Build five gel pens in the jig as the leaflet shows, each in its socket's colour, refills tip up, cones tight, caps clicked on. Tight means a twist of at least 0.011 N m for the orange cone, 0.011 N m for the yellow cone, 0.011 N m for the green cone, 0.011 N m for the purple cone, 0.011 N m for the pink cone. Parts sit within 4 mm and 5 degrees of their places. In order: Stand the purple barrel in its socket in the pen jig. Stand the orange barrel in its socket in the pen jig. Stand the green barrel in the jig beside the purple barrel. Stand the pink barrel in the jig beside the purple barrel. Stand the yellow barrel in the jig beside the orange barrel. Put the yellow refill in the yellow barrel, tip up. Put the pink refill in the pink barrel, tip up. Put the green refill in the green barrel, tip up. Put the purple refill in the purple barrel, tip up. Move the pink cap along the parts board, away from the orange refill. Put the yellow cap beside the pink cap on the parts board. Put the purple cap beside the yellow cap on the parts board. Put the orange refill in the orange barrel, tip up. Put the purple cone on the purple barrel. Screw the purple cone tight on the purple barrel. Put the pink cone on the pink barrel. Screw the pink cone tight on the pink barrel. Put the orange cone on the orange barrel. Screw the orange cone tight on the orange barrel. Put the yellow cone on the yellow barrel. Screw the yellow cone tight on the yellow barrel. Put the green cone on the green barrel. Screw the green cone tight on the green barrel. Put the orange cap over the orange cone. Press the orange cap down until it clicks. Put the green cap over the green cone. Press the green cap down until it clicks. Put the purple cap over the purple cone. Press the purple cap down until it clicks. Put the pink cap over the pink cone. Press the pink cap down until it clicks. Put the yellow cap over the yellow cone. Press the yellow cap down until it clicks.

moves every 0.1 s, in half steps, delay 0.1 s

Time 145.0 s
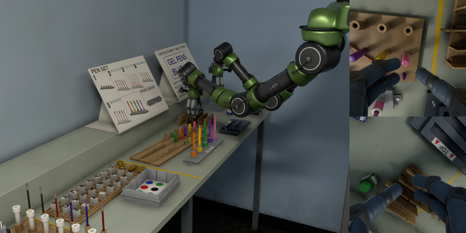C517 R557635776500600500531500405014t500484646i512515647m488516647e623633728 L526653730500600500553500585020t500519645i512482646m488482647e576619655

L503558494500502497500
L502552496
L500534497
hold
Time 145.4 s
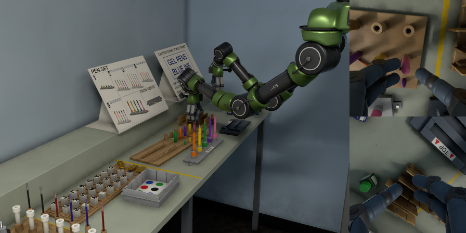C517 R558635776500600500531500405014t500484646i512515647m488516647e623633728 L527660729500600500553500585020t500519645i512482646m488482647e577620654

hold
L503500497
hold
hold
hold
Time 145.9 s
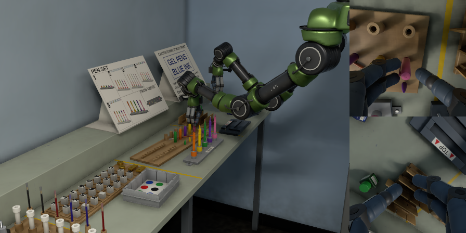C517 R557635776500600500531500405014t500484646i512515647m488516647e623633728 L527663729501600500554500584020t500519645i512482646m488482647e577621654

Lt500497500i500504500m500504500
Lt500496500i500505500m500505500
Lm500505500
Lt500496500i500505500m500505500
Lt500496500i500505500m500505500
Lt500496500i500505500m500505500
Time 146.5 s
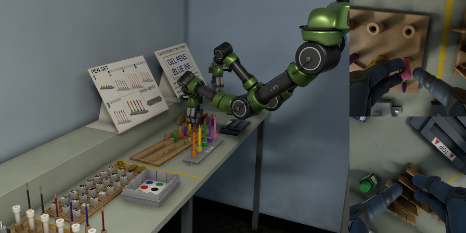C517 R557635776500600500531500405014t500484646i512515647m488516647e623633728 L527663729501600500554500584011t500515645i512487646m488487647e577621654

Lt500496500i500505500m500505500
Lt500501500i500505500m500506500
Lt500499499i500501499m500502499
Lt500498499i500501499
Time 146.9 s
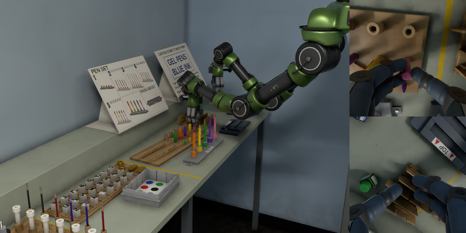C517 R557635776500600500531500405014t500484646i512515647m488516647e623633728 L527663729501600500554500584004t500513646i512491647m488491647e577621654

Lt500495499i500502499m500501499
hold
L501494499
L502478496501500501500
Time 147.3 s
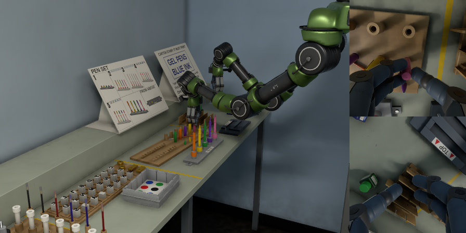C517 R557635776500600500531500405014t500484646i512515647m488516647e623633728 L527663729501600500554500584004t500512645i512491647m488491647e577621654

L502458496504500504500
L498428489514500515500
L494406476524500527500
L476400444530496535500
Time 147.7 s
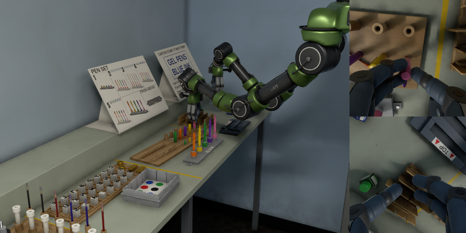C517 R557635776500600500531500405014t500484646i512515647m488516647e623633728 L526658729498600502554499584003t500512645i512491647m488491647e578622653

L459412410527492535500
L437444381519488526500
L427476367509486516500
L421500361501486510500
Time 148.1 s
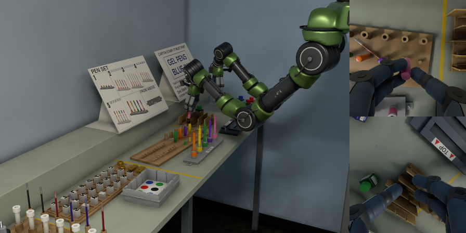C517 R558635776500600500531500405014t500484646i512515647m488516647e623633728 L520643717479596518551496586003t500512645i512491647m488491647e581631643

L420510359497486506500
L421512361494486503500
L420512359493484498500
L421512361492484497500
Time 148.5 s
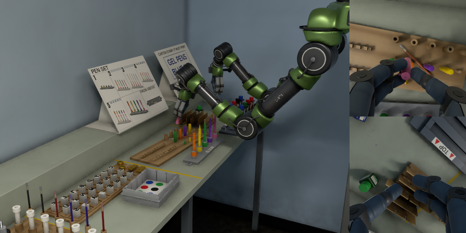C517 R557635776500600500531500405014t500484646i512515647m488516647e623633728 L506643694473595516544498590003t500512645i512491647m488491647e578635632

R501498499 L418514361492484494500
L420518362491484490500
L420522365491484484500
L429540378488486473500
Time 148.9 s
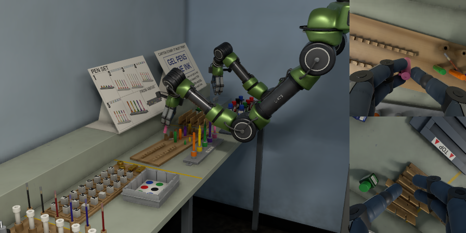C517 R557635776500600500531500405014t500484646i512515647m488516647e623633728 L492646671475596509536500593003t500512645i512491647m488491647e571633623

L436556398489488464500
L459566432489492464500
L479562462491496473500
L496550487
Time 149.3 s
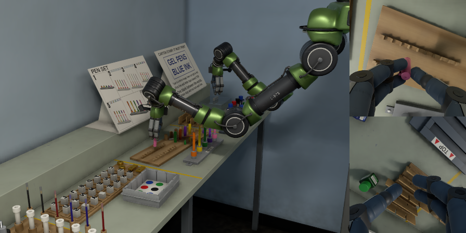C517 R557635775500600500531500405014t500484646i512515647m488516647e623633728 L481655652493600502529500596003t500512645i512491647m488491647e561625617

L500536497499500496500
L503522500
hold
hold
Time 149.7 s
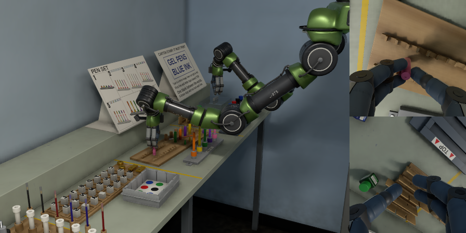C517 R557635775500600500531500405014t500484646i512515647m488516647e623633728 L480662651500600500529500596003t500512645i512491647m488491647e559623616

hold
hold
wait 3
L504498502
hold
